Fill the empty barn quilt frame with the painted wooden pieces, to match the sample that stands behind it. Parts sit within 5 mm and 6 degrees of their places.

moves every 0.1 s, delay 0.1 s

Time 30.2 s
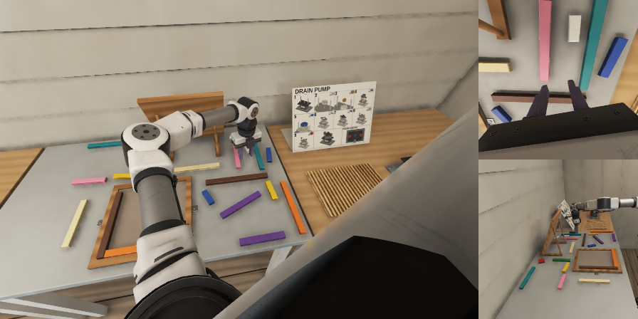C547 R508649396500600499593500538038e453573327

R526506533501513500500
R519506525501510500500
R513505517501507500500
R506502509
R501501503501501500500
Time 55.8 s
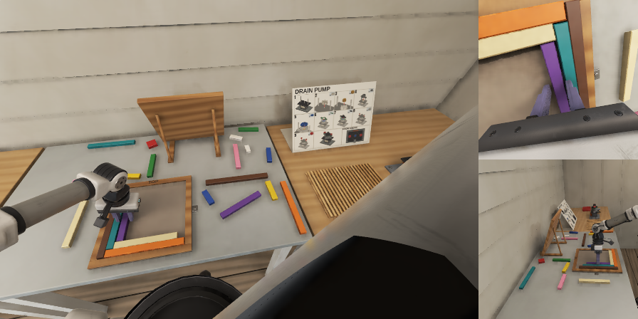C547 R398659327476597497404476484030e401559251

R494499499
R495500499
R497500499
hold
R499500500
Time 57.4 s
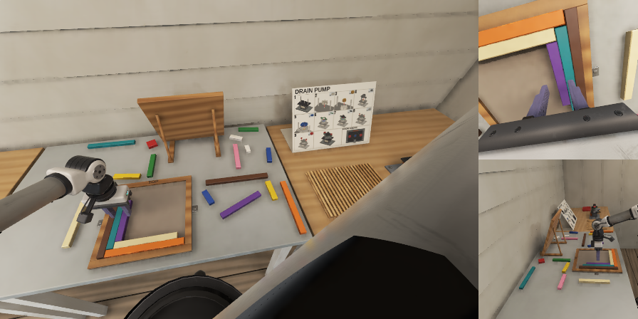C547 R399651327495600500402496483038e401559244

hold
hold
hold
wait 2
R500500499
R500501499
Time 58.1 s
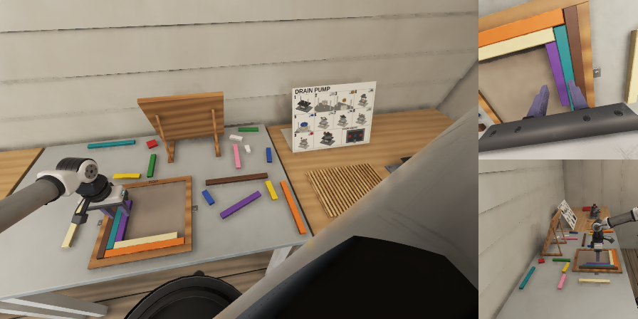C547 R398652327500600500401500483038e401561243

hold
hold
hold
B501499500
B501495500
B500489500
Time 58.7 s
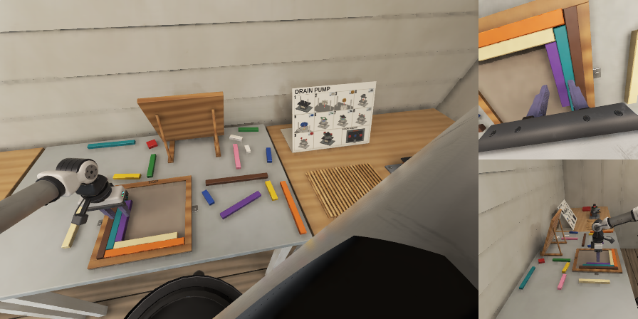C547 R398652326500600500401500483038e401561243

B500483500
R501499500 B500478500
B500473500
B500469500
B501466500
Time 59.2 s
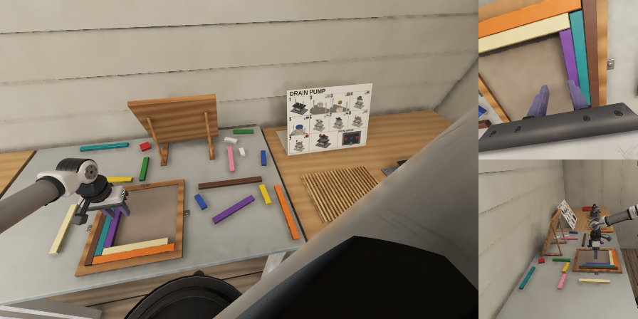C547 R398652326500600500401500483038e401561242

B501463500
B501461500
B500459500
B500458500
B501458501
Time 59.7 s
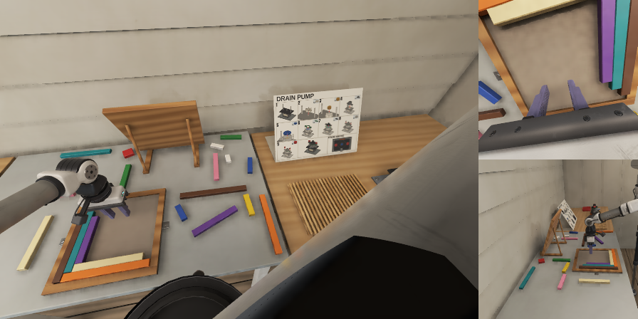C547 R398652326500600500401500483038e401561242

B501460501
B501462500
B500464500
B500467500
B500471500
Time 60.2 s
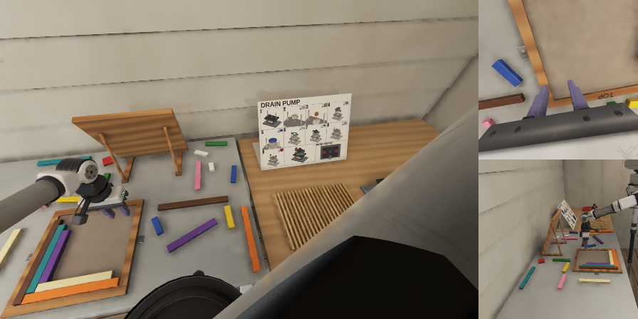C547 R398652326500600500401500483038e401561242

B501476500
B501481500
B500486500
B500491500
hold
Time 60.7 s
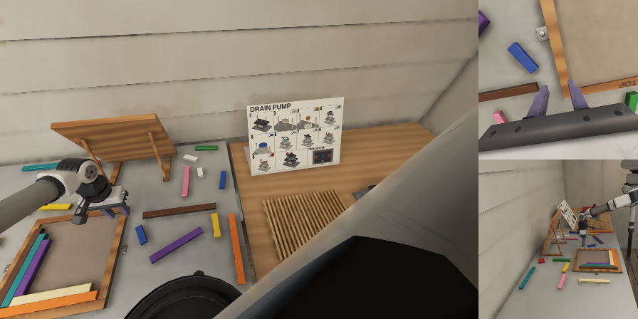C547 R398652326500600500401500483038e401561242

hold
R501500500
R507499503
R514497506500501500500
R522496509500502500500
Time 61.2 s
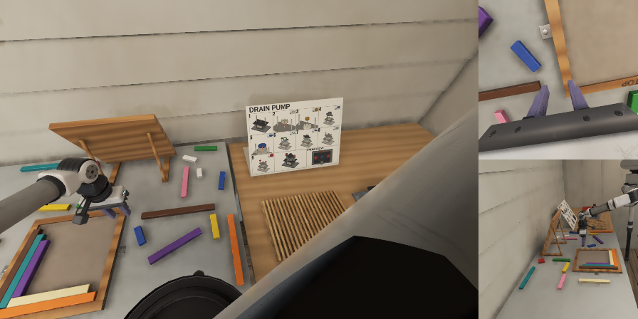C547 R399652327500600500401500483038e401561243

R530494512500502500500
R538493516500503500500
R542493518500503500500
R544495519500502500500
R544496520
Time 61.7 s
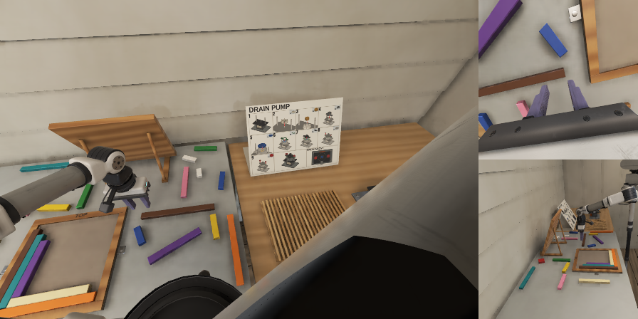C547 R417649334500600500401500488038e402558251

R544497522500501500500
R542499523
R540502526
R535504529
R520507531
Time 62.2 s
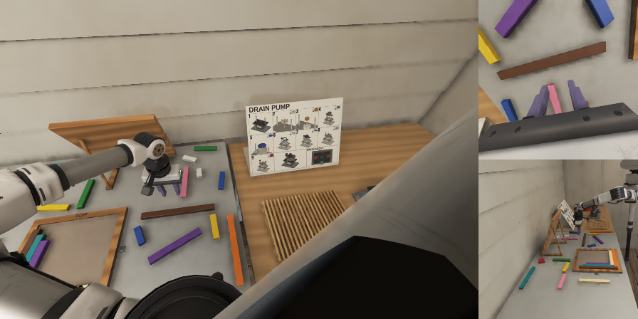C547 R440648347499600500401499489038e405558270

R505510531
R496509525
R494506518500501499500
R496502509
hold
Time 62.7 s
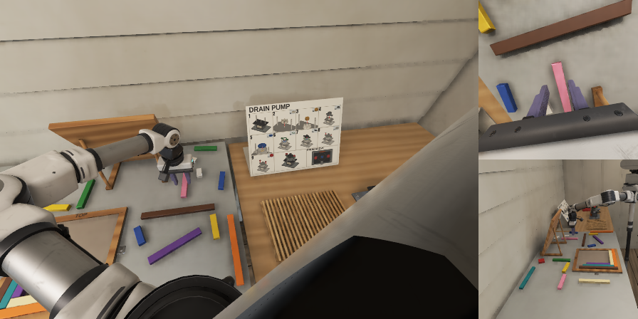C547 R444652361500600500401500489038e410564284

R500500500
hold
hold
hold
R501500500
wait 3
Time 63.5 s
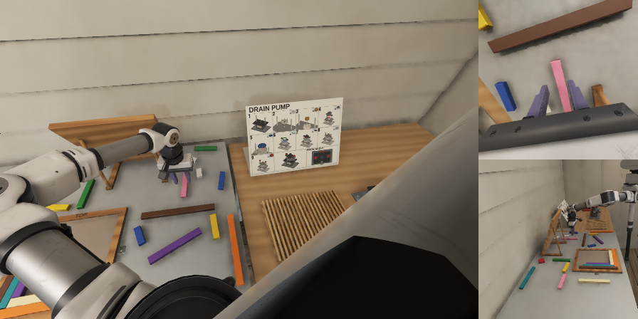C547 R444652362500600500401500490038e410564284

R498509496
R497519493
R497521495
R499517499
R500512500
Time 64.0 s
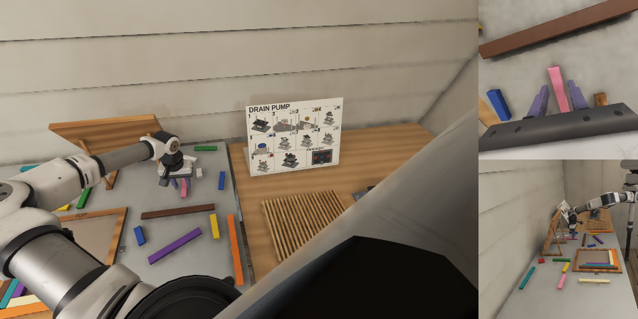C547 R443659360501600500401501490038e409567283

R500508500
hold
hold
hold
R500500500500500501474
hold
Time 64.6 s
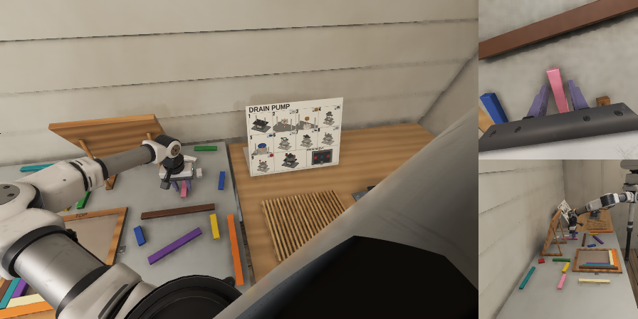C547 R443662360500600500401500490038e409569284

R500500500500500500500
hold
hold
hold
R500496500
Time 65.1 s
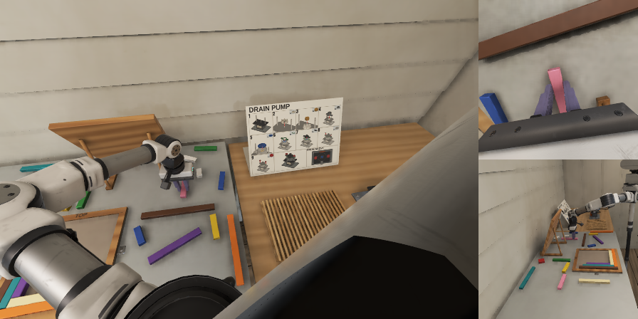C547 R443662360500600500401500490021e409569284

R500488500
R501479495500503500500
R501473485499508500500
R497472474498513499500
R491473465497516499500
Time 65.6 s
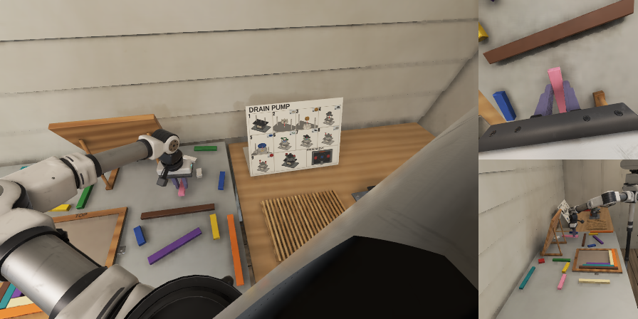C547 R443654357500600500400500495021e408564281

R483479459497518499500
R476485457497518498500
R469491458497518498500
R465495459496518499500
R463498461497518499500
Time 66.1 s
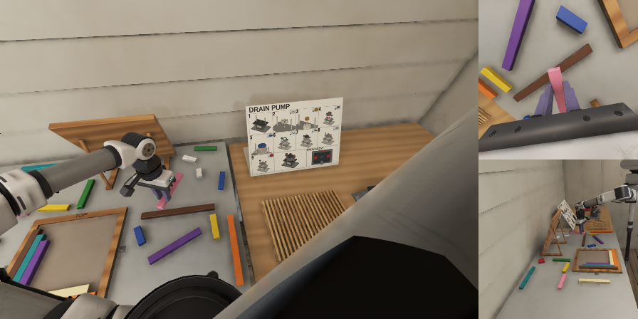C547 R433644336501600495404503528021e403556259

R461499463497518498500
R459501465497519497500
R458502466497519498500
R458503466497518498500
R458504467497518497500
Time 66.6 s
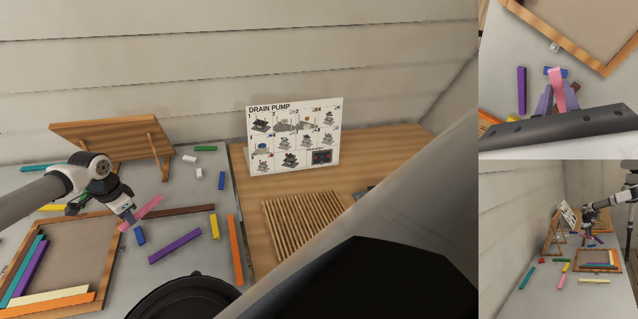C547 R411643315502599489420509559021e402556237

R457504468498518497500
R456505470498518497500
R456505470497518497500
R456506470497518497500
R456507469498518497500
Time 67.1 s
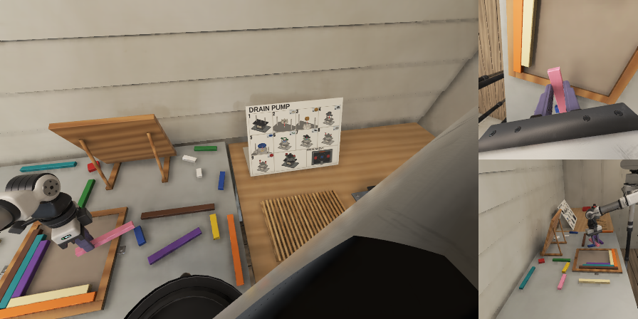C547 R387646298504598483444516582021e403559225

R457508469498518496500
R460508471498517496500
R465508474498515497500
R472506479499512498500
R479504485499509499500
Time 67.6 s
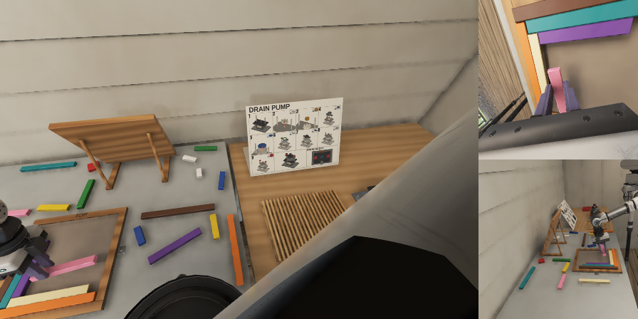C547 R365650282505597478474523594021e404564220

R487502491499506499500
R495501496
hold
R500500500
hold
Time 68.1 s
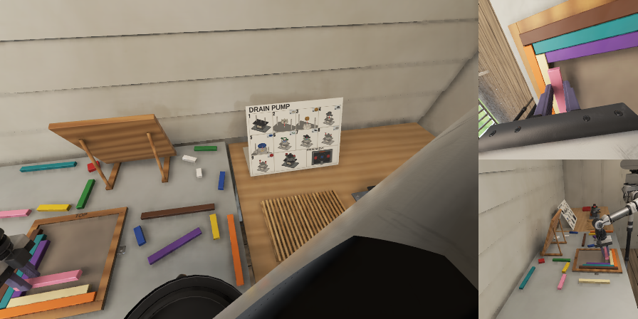C547 R359651277504597476484524596021e403565220

R500503501
R501509500
R501513500
R501514500
R499513498
R496510496
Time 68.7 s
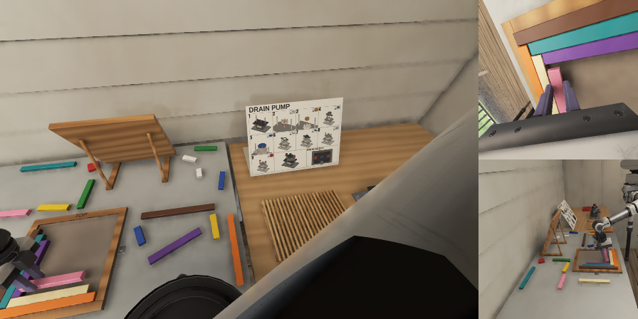C547 R359656277504597476484524596021e403568220

R496506496
R498504497
R499503498500500500510
R500501499500500500509
hold
